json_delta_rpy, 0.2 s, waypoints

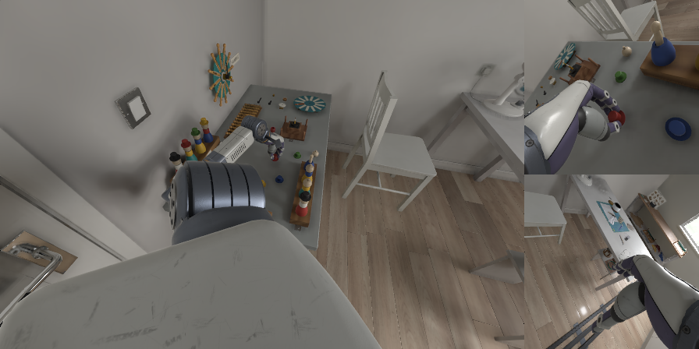R 621 67 1240, 0 0 -100, 100 0 0, 96, tips 15 -12 123, 21 106 124, 4 106 125, -13 107 122, -28 104 102. L 346 667 834, 0 0 -100, -91 -42 0, 14, tips 14 -32 125, 24 -61 126, 6 -62 125, -10 -40 60, -21 -39 54. Base. Head 71 48. Camera 76 74 1435, 22 63 -75, 94 -33 0

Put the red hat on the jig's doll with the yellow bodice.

{"right": {"position": {"x": 0.1, "y": -0.1, "z": -0.1}}, "left": {"position": {"x": 6.7, "y": -49.8, "z": 28.9}, "rotation": {"roll": -0.1, "pitch": 0.1, "yaw": 0.0}, "grip": 0.00, "thumb": {"thumb_x": 1.5, "thumb_y": -11.3, "thumb_z": -3.2}, "index": {"index_x": -1.2, "index_y": 8.0, "index_z": -2.5}, "middle": {"middle_x": 0.0, "middle_y": 5.5, "middle_z": -2.5}, "ring": {"ring_x": -0.1, "ring_y": -0.6, "ring_z": -1.8}, "little": {"little_x": 0.0, "little_y": -1.0, "little_z": -2.0}}, "base": {"forward": 0.2, "left": -0.1, "turn_left": 0.0}}
